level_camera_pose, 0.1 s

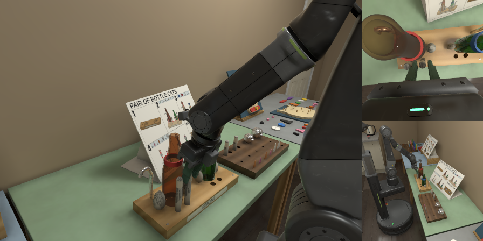R 41 356 521, -21 96 19, 69 1 73, 27. Base. Camera 483, 2 35 94, 100 -5 0
R510589380479596519569501573027 B500500500

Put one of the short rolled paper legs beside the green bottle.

R510585380
